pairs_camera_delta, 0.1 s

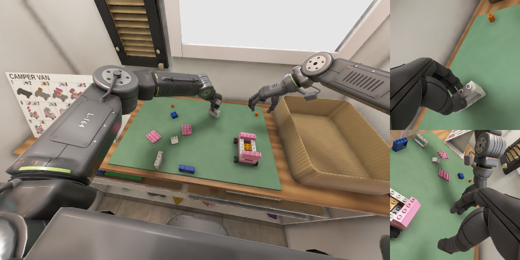R 267 -85 529, 0 62 78, -96 -23 18, 51, tips 13 7 105, 20 66 105, 5 74 105, -9 34 55, -18 33 50. L 103 -113 680, 0 62 78, -65 59 -47, 13, tips 13 -25 105, 20 -50 106, 5 -51 105, -8 -34 56, -18 -32 50. Base. Head 8 51. Camera 538, 0 -62 -78

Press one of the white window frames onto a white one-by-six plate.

R: position x=+4 y=-10 z=-1 rotation rx=+0.1 ry=+0.8 rz=+0.8 grip=-12 thumb thumb_x=+0 thumb_y=+8 thumb_z=+0 index index_x=+0 index_y=-4 index_z=+0 middle middle_x=+0 middle_y=-10 middle_z=+0 ring ring_x=+0 ring_y=+0 ring_z=+1 little little_x=+0 little_y=+0 little_z=+1 | L: position x=+20 y=+18 z=-54 rotation rx=+0.0 ry=+7.7 rz=+9.8 grip=-13 thumb thumb_x=+2 thumb_y=-19 thumb_z=-7 index index_x=-2 index_y=+10 index_z=-4 middle middle_x=+0 middle_y=+8 middle_z=-4 ring ring_x=+0 ring_y=+0 ring_z=-3 little little_x=+0 little_y=+0 little_z=-2 | head pan=-0.1 tilt=+0.0
